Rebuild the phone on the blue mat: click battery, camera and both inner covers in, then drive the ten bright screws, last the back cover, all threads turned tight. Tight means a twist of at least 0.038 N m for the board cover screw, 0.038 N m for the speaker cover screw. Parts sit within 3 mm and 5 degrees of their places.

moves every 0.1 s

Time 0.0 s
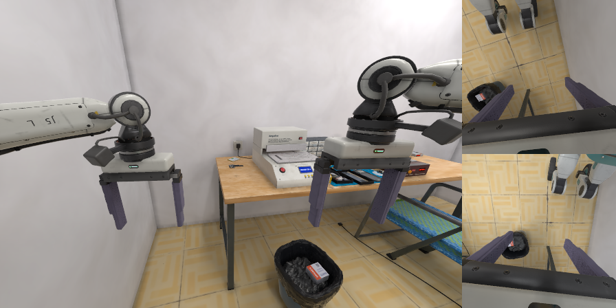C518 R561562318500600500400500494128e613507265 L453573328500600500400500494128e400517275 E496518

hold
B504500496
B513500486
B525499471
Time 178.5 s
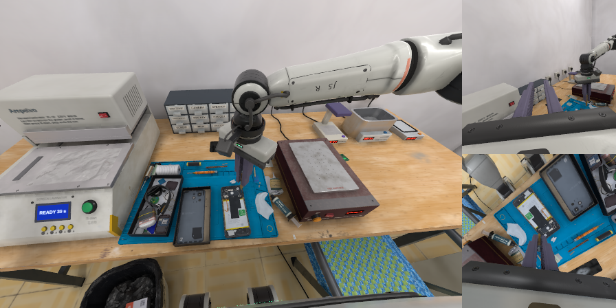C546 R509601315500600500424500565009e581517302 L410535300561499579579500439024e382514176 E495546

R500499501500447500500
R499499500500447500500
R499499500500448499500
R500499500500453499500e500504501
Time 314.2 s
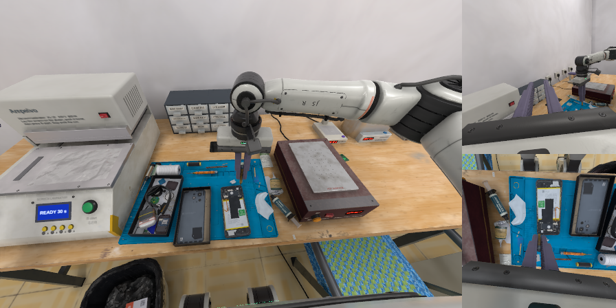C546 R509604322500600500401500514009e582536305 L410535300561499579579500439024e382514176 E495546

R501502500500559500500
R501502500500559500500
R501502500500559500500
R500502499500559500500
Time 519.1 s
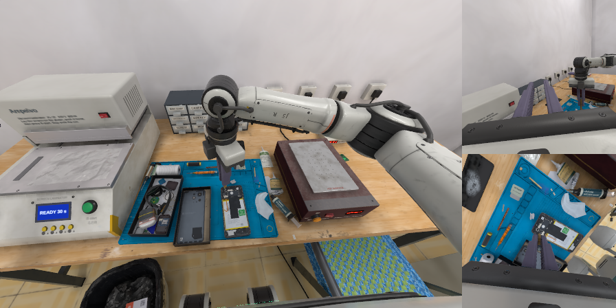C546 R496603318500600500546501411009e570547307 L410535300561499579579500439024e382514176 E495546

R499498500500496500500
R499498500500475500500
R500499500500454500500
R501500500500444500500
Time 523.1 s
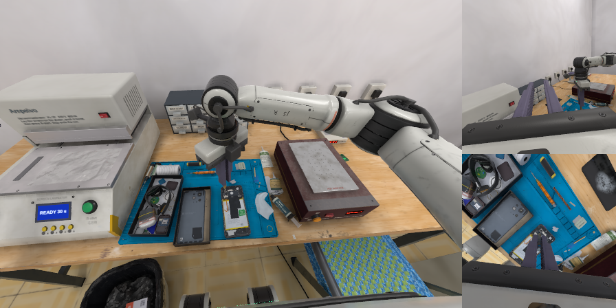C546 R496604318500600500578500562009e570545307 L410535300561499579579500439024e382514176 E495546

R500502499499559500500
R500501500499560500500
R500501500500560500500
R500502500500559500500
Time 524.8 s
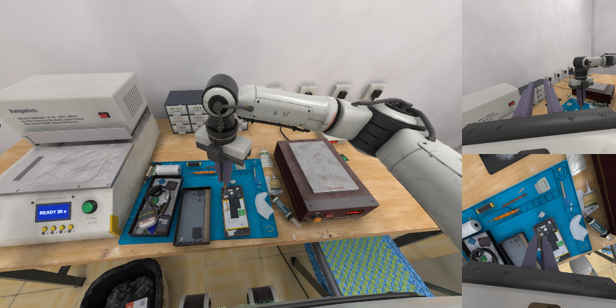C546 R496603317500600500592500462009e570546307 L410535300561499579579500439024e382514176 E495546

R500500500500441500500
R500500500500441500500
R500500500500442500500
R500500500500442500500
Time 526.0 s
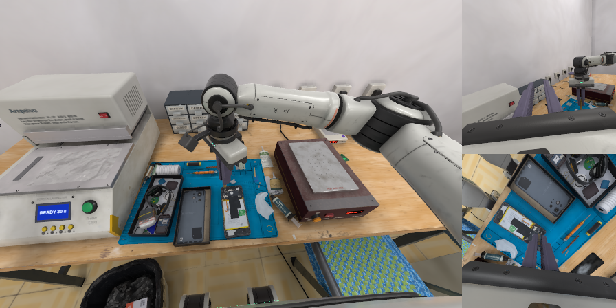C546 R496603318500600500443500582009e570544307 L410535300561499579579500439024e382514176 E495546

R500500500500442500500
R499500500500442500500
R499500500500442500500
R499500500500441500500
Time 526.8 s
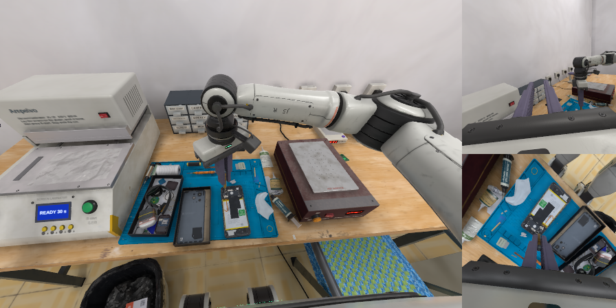C546 R496603318500600500420500440009e570543307 L410535300561499579579500439024e382514176 E495546

R501503499500522500500
R501502500500547500500
R501502500500558500500
R501502500500559500500
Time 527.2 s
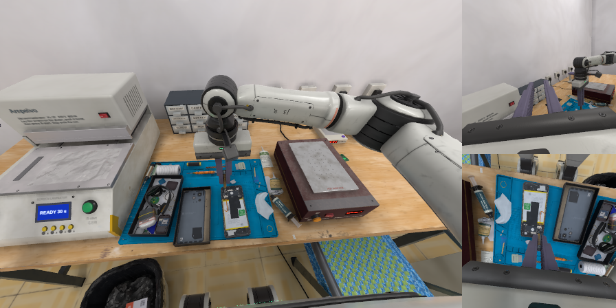C546 R496604318500600501400500502009e570543307 L410535300561499579579500439024e382514176 E495546

R501502500500559500500
R501502500499560500500
R501502500499560500500
R501502500500560500500
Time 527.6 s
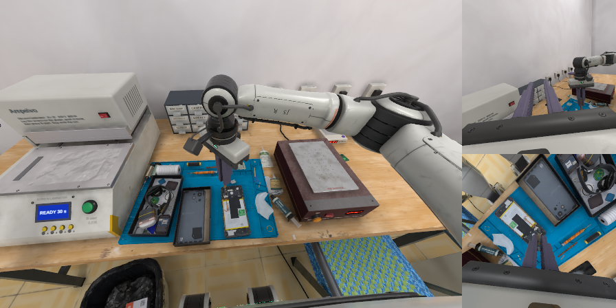C546 R496604318500600500439500579009e570544307 L410535300561499579579500439024e382514176 E495546

R501502499500560500500
R501502499500560500500
R501502500500559500500
R500502500499559500500
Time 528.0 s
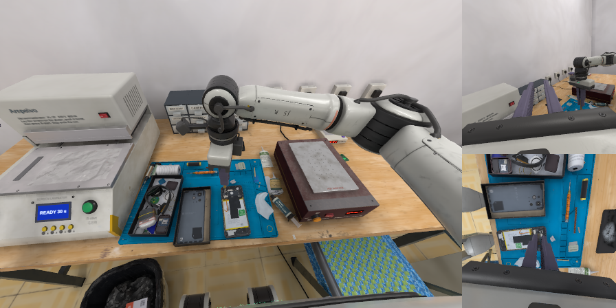C546 R496604318500600500522500597009e570544307 L410535300561499579579500439024e382514176 E495546

R500502500499560500500
R500502499500560500500e498506500
R500502499500560500500
R500502499500560500500
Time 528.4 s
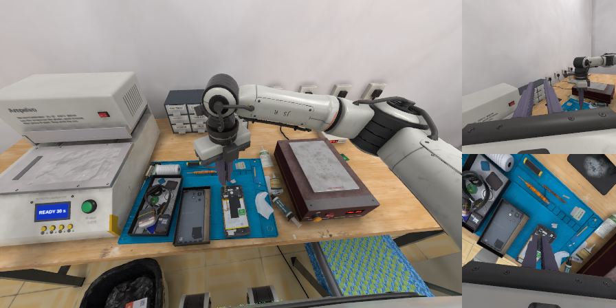C546 R496603318500600500590500543009e570546307 L410534300561499579579500439024e383514176 E495546

R500502499499560500500
R500502500499559500500
R500502500499559500500
R500502500500560500500
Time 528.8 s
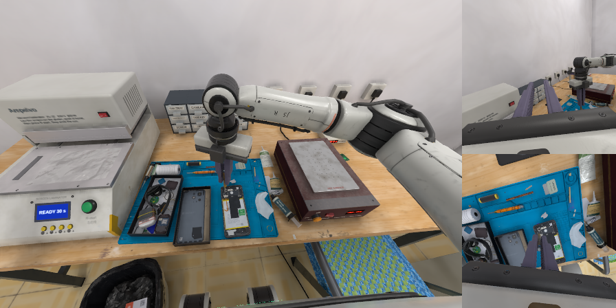C546 R496603318499600500590501457009e570547307 L410534300561499579579500439024e383514176 E495546

R500502500500560500500
R500502500499556500500
R500502500499535500500
R500502499500513499500
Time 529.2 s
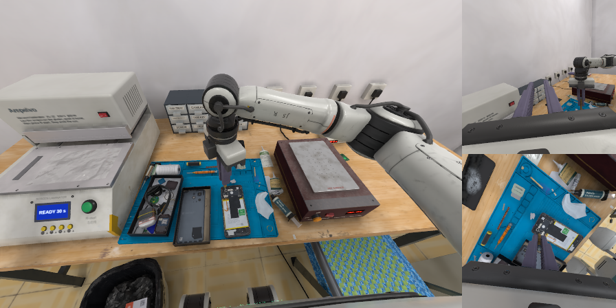C546 R496603318499600500547501412009e570548307 L410534300561499579579500439024e383514176 E495546

hold
hold
R500500500
R500498501499496500500
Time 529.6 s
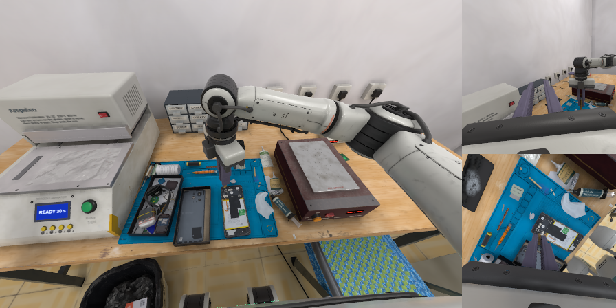C546 R496603317500600501547501412009e569548307 L410534300561499579579500439024e382514176 E495546

R499498501499476500500
R500499500500454500500
R500500500500444500500
R500500500500442500500
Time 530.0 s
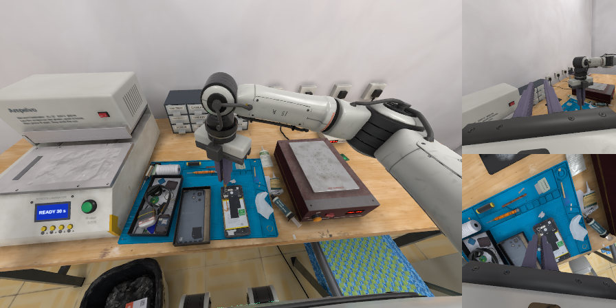C546 R496603318500600500588500452009e569547307 L410534300561499579579500439024e383514176 E495546

R500500500500442501500
R501500500500441501500
R501500500500441500500
R500500500500442500500
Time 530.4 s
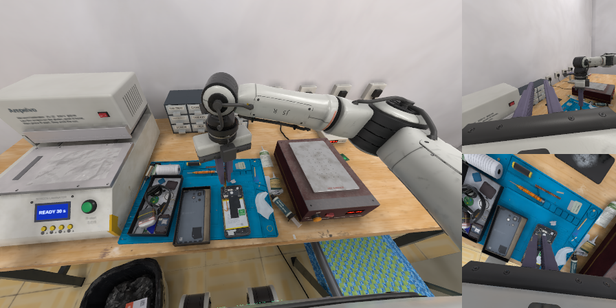C546 R496603318500600500588500548009e570546307 L410534300561499579579500439024e383514176 E495546

R500500500500442500500
R501500500500442500500
R500500500500441500500
R500500501500441500500
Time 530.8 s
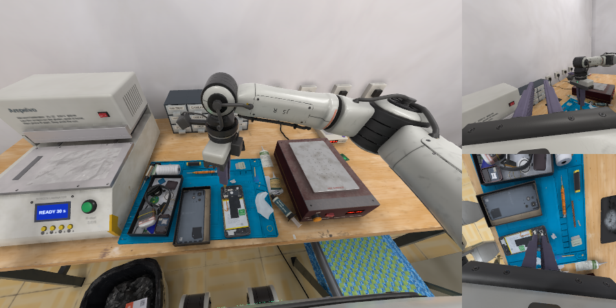C546 R496603318500600500517500598009e570545307 L410534300561499579579500439024e383514176 E495546

R500500501500442500500
R500500500500442500500
R500500500500442500500
R500500500500442500500
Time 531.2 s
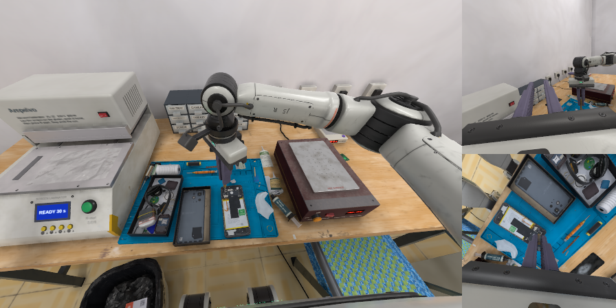C546 R496603318500600500444500583009e570544307 L410534300561499579579500439024e383514176 E495546

R500500500500441500500
R500500500500441500500
R500500500500442500500
R499500500500442500500
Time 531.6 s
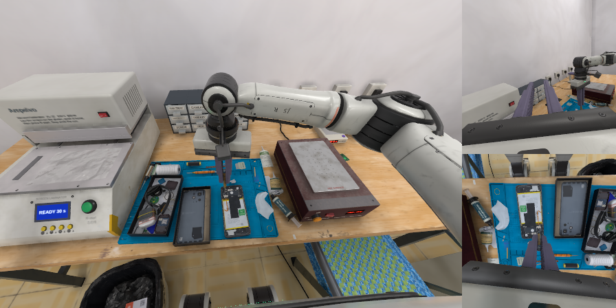C546 R496603318500600500400500508009e570543307 L410534300561499579579500439024e383514176 E495546

R499500500500441500500
R499500500500445500500
R500501500500467500500
R501503499500493500500
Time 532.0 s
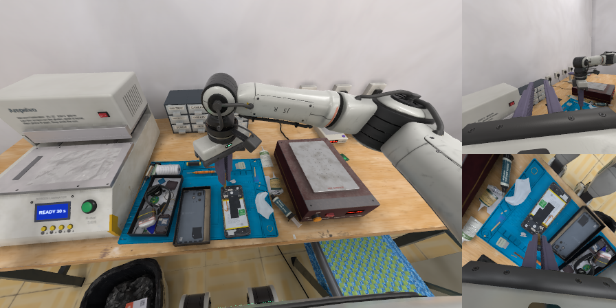C546 R496603318500600500421500439009e570543307 L410534300561499579579500439024e383514176 E495546

R501503499500523500500
R501502500500546499500
R501502500500557499500
R501502500500559500500
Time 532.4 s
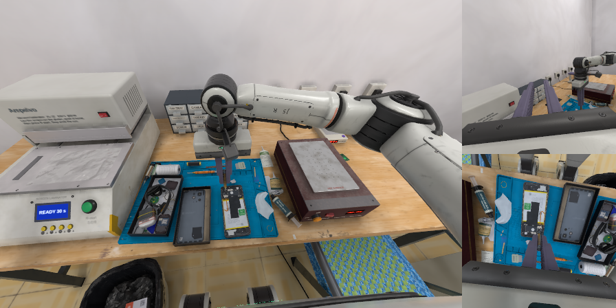C546 R496603318501600500400501491009e570543307 L410534300561499579579500439024e383514176 E495546

R501502500500559501500
R501502500500560500500
R500502500499560500500
R500502500500560500500
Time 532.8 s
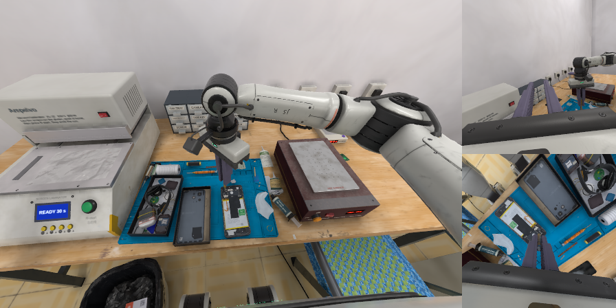C546 R496603318500600500430500572009e570544307 L410534300561499579579500439024e383514176 E495546

R501502500500560500500
R501502499500559500500
R501502499500559500500
R500502499500560500500
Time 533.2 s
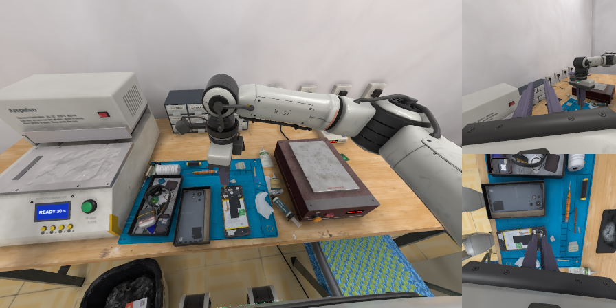C546 R496603318500600500523500597009e570545307 L410534300561499579579500439024e383514176 E495546

R500502500499560500500
R500502500499560500500
R500502499500560500500
R500502499500559500500
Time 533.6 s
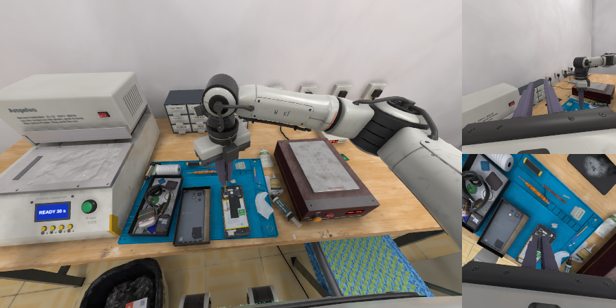C546 R496603317500600500585500553009e570546307 L410534300561499579579500439024e382514176 E495546

R500502500500559500500e500508499
R500502500499560500500
R500502500499560500500
R500502500500560500500
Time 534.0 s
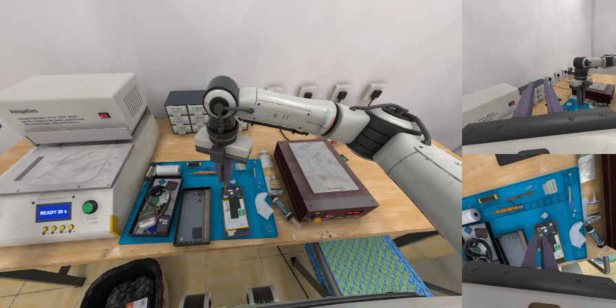C546 R496604318499600500590501457009e570549307 L410535300561499579579500439024e382514176 E495546

R500502499500560499500
R500502500499555500500
R500502500499534500500
R500502500500513500500
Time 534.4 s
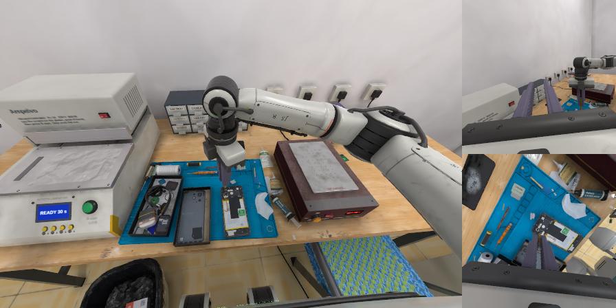C546 R496604318499600500548500412009e569550307 L410535300561499579579500439024e382514176 E495546

hold
hold
R500500500
R499498501499496500500
R499498501499476500500
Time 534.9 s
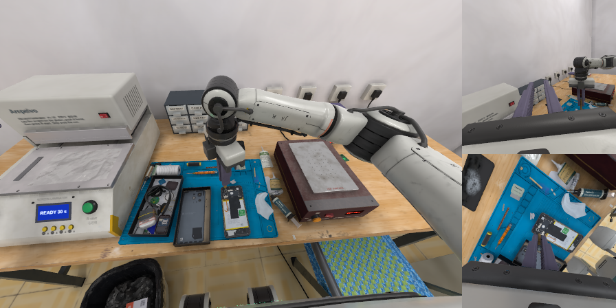C546 R496604318500600500549500413009e569550307 L410535300561499579579500439024e382514176 E495546

R500499500500454500500
R501500500501444500500
R501500500501442500500
R500500500500441500500
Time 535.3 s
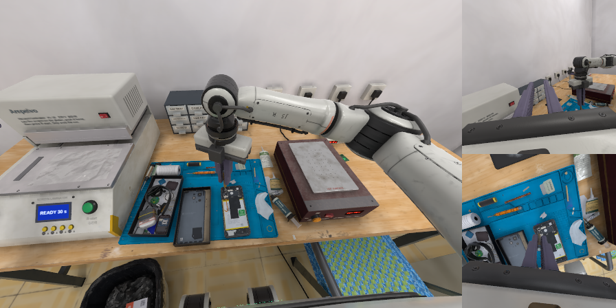C546 R496603318500600500596500472009e569548307 L410535300561499579579500439024e382514176 E495546

R500500500500441500500
R500500500500442500500
R501500500500442500500
R501500500500442500500
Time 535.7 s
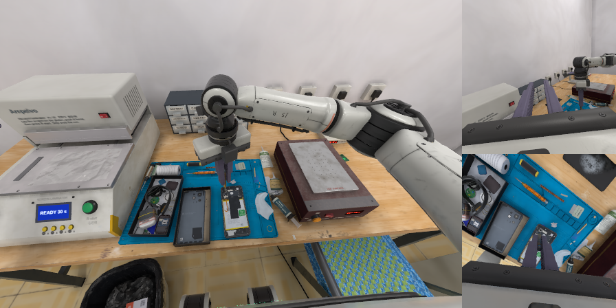C546 R496603318500600500582500558009e570547307 L410535300561499579579500439024e382514176 E495546

R500500500500442500500
R500500500500441500500
R500500501500441500500
R500500501500442500500
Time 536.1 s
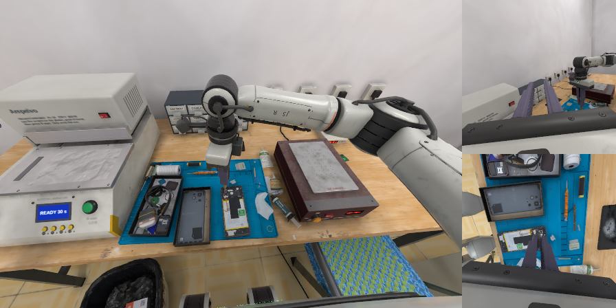C546 R496603318500600500517500598009e570545307 L410535300561499579579500439024e382514176 E495546

R500500500500442500500
R500500500500441500500
R500500500500441500500
R500500500500442500500
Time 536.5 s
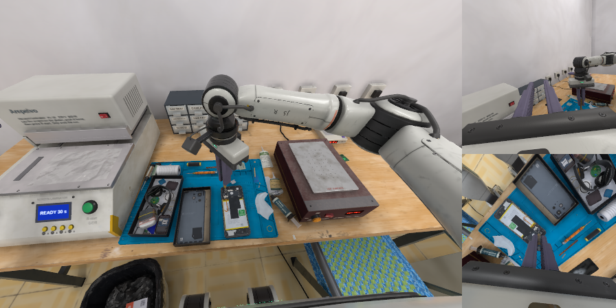C546 R496603318500600500426500568009e570544307 L410535300561499579579500439024e382514176 E495546

R500500500500442499500
R499500500500442499500
R499500500500442500500
R500500500500441500500
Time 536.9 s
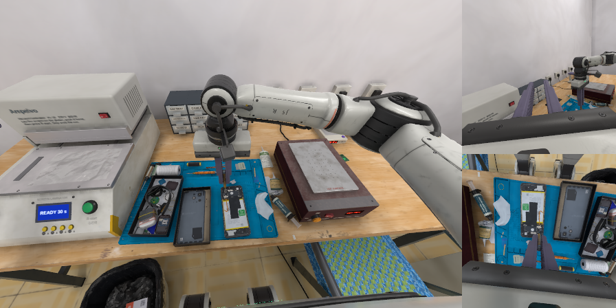C546 R496603318500600500400500497009e570544307 L410535300561499579579500439024e382514176 E495546

R500500500500445500500
R500501500500466500500
R500503499500493500500
R501503499500523500500
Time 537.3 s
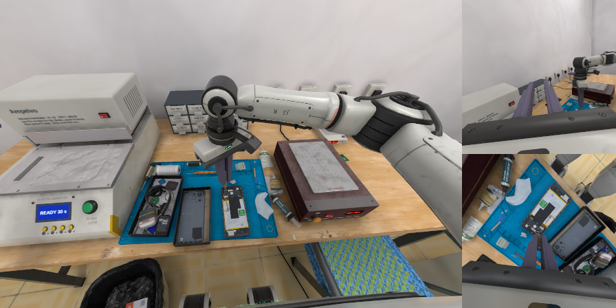C546 R496604318500600500420500440009e570543307 L410535300561499579579500439024e382514176 E495546

R501502500500547500500
R501502500500557500500
R500502500500559500500
R500502500499560500500
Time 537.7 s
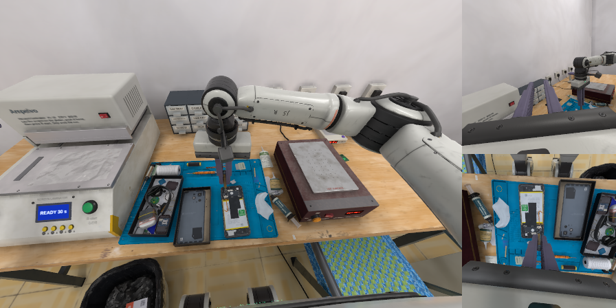C546 R496604318500600501401500513009e570544307 L410535300561499579579500439024e382514176 E495546

R501502500499560500500
R501502500500559500500
R501502500500559500500
R501502499500560500500
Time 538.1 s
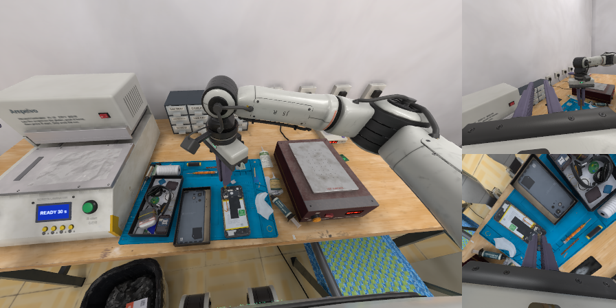C546 R496604318500600500447500585009e570545307 L410535300561499579579500439024e382514176 E495546

R501502499500560500500
R500502500500560500500
R500502500500560500500e498506500
R500502499500560500500
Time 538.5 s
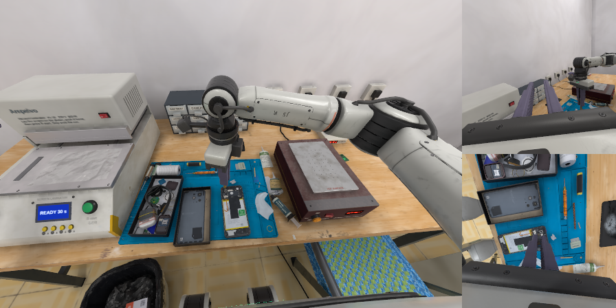C546 R496604318500600500523500597009e570546307 L410535300561499579579500439024e382514176 E495546

R500502499500560500500
R500502500499560500500
R500502500499559500500
R500502500500559500500
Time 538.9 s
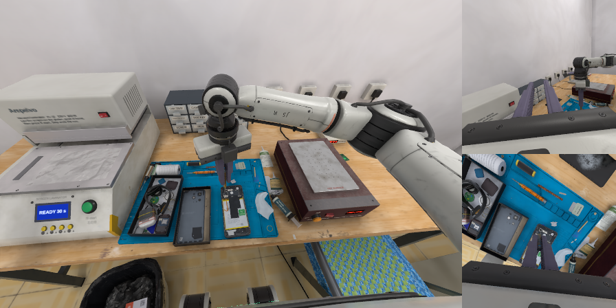C546 R496603318500600500590501543009e570547307 L410534300561499579579500439024e383514176 E495546

R500502499500560500500
R500502499500560500500
R500502500499560499500
R500502500499560500500e500497500
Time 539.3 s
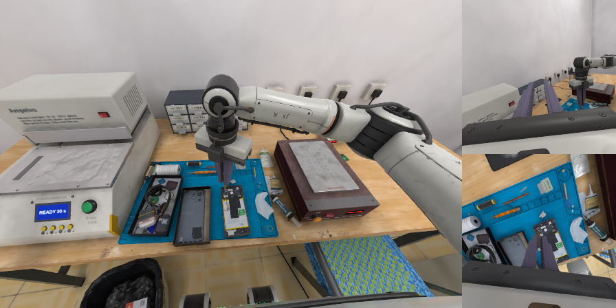C546 R496603317500600500585500447009e569548307 L410534300561499579579500439024e382514176 E495546

R500502500500555500500
R500502500500534500500
R500502500499512500500
hold
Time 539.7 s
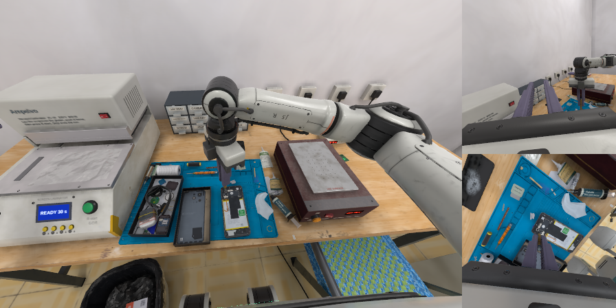C546 R496604318499600500547500412009e570548307 L410535300561499579579500439024e382514176 E495546

hold
R500499499500492499500
R500496499500484499500
R496487501500479500500
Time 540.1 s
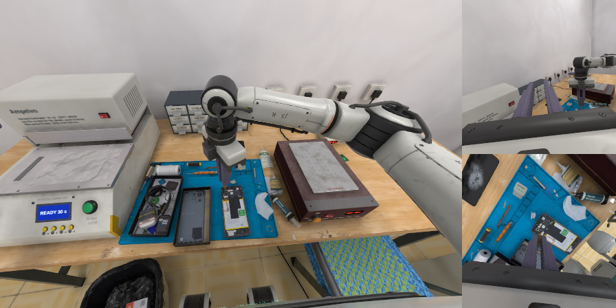C546 R496603317500600500557500418009e569547307 L410535300561499579579500439024e382514176 E495546

R490480503500474501500
R483486506500462500500
R478495507500451500500
R476500508500446500500
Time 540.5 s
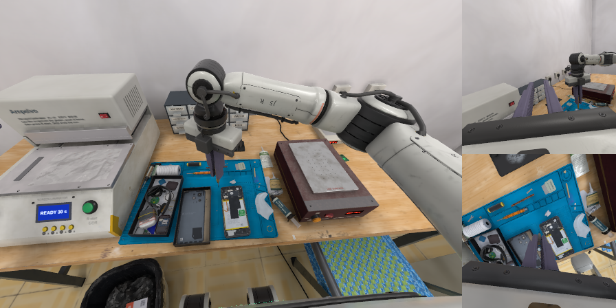C546 R489598319500600499592499461009e562543308 L410535300561499579579500439024e382514176 E495546

R477500508501445501500
R477500508501445501500
R476500509501445501500
R475500508500445501500
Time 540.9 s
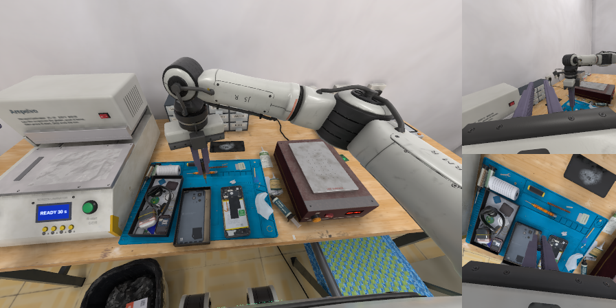C546 R478598323500600499591500542009e551541307 L410535300561499579579500439024e382514176 E495546

R476500508500445500500
R476500508501445500500
R477501508501447501500
R483506506500460501500
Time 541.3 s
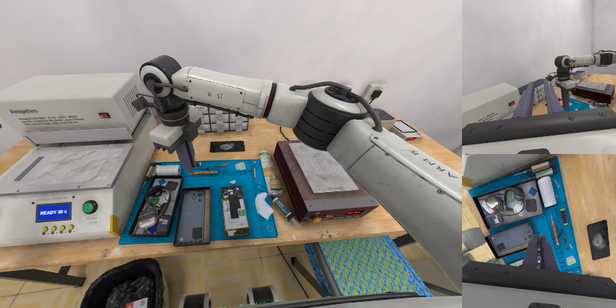C546 R468598326501600500531500595009e539539304 L410535300561499579579500439024e382514176 E495546

R490511504500475501500
R495512502501488500500
R498509500
R500504500500500500500
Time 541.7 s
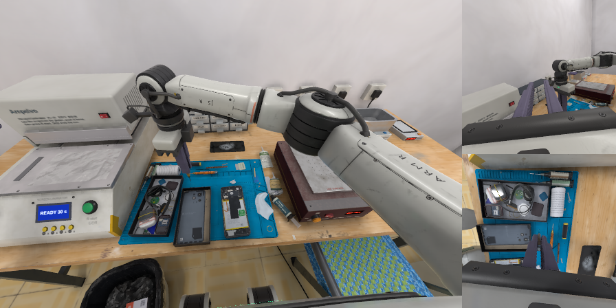C546 R465602327501600500508500600009e536541303 L410535300561499579579500439024e382514176 E495546

hold
hold
R500500499
hold
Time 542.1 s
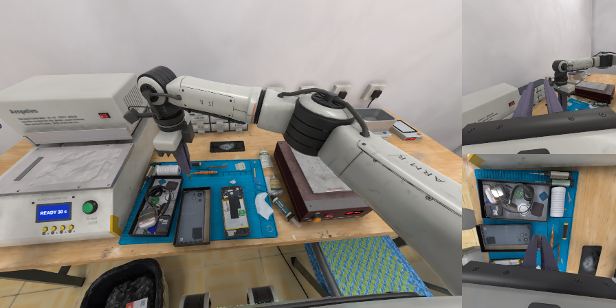C546 R465603327500600500508500600009e536541303 L410535300561499579579500439024e382514176 E495546

R499504499
R498507499
R498506499
R499503500
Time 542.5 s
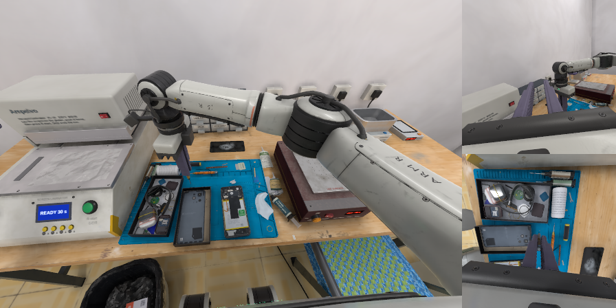C546 R465605327500600500508500600009e535542303 L410535300561499579579500439024e382514176 E495546

R500502500
hold
hold
hold
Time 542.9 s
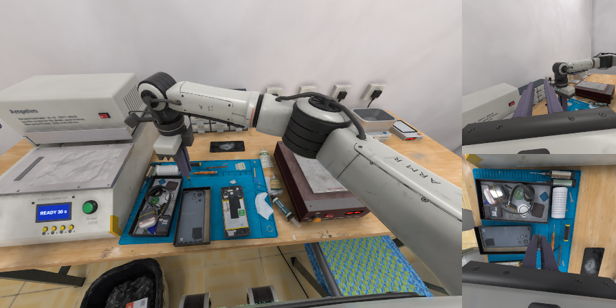C546 R464605327500600500508500600009e535542303 L410535300561499579579500439024e382514176 E495546

R501496500
R501493500
R500493500
R499495500
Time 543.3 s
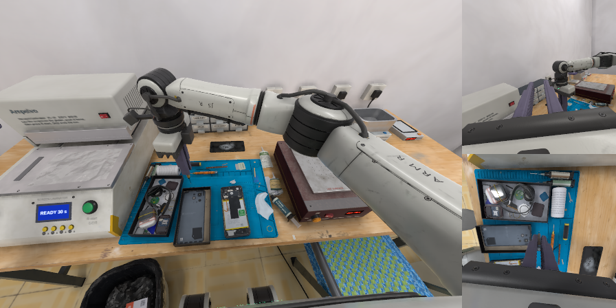C546 R465603327500600500508500600009e536541303 L410535300561499579579500439024e382514176 E495546

hold
R500499500
hold
hold
R505491498500488500500
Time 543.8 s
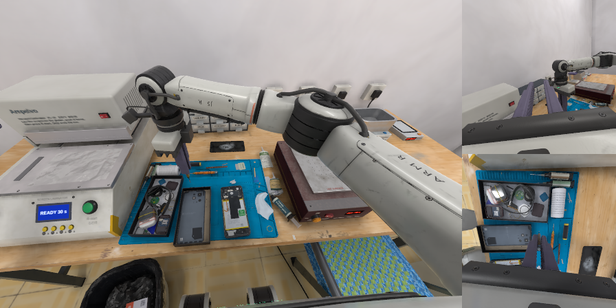C546 R465603327500600500508500600009e535541303 L410535300561499579579500439024e382514176 E495546

R511483495500475500500
R518487492500463500500
R522496490499454500500
R523500490499450500500
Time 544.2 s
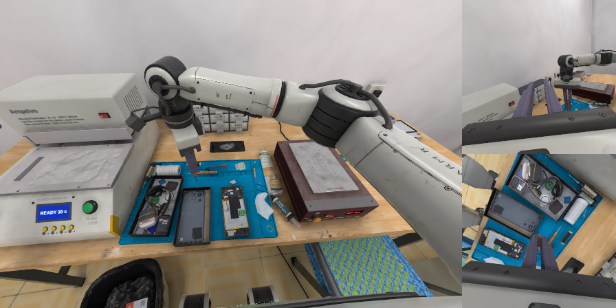C546 R472598324500600501456499590009e544539306 L410535300561499579579500439024e382514176 E495546

R523501489499450500500
R523501489500449499500
R522500489500449499500
R522500489500449499500
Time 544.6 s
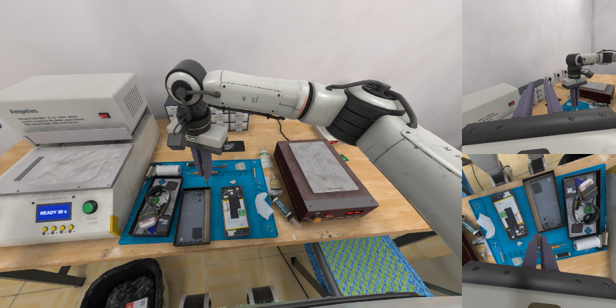C546 R483598319500600501403500524009e556539307 L410535300561499579579500439024e382514176 E495546

R523500489499449499500
R523500489499449499500
R521501490500452500500
R515504492500465500500
